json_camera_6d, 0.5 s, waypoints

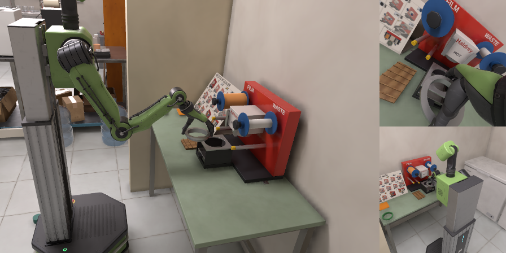R 38 30 1338, -5 90 44, 98 -3 18, 96, tips 15 -22 118, 21 112 121, 4 112 123, -12 109 120. Base. Camera 775, 8 -89 -44
{"arm": {"position": [0.038, 0.030, 1.338], "rotation": [-0.172, -0.445, 0.879, 0.984, -0.028, 0.178], "gripper": 0.096, "thumb": [0.015, -0.022, 0.118], "index": [0.021, 0.112, 0.121], "middle": [0.004, 0.112, 0.123], "ring": [-0.012, 0.109, 0.120]}, "base": [0.000, 0.000, 0.000]}

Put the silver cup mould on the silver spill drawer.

{"arm": {"position": [0.074, 0.025, 1.340], "rotation": [-0.170, -0.442, 0.880, 0.984, -0.028, 0.176], "gripper": 0.096, "thumb": [0.013, -0.008, 0.122], "index": [0.021, 0.098, 0.125], "middle": [0.005, 0.103, 0.125], "ring": [-0.011, 0.105, 0.121]}, "base": [0.000, 0.000, 0.001]}
